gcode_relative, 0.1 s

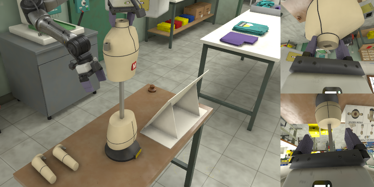R 468 29 337, -2 39 -92, -100 -5 0, 94. L 458 150 623, -21 -27 -94, 76 -66 2, 56. Base. Camera 1251 582 877, -78 -34 -53, -42 91 3

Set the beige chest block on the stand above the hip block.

T2 G91 G1 X-0.3 Y-0.2 Z-5.1 A0.0 B0.0 C0.0 S45.0
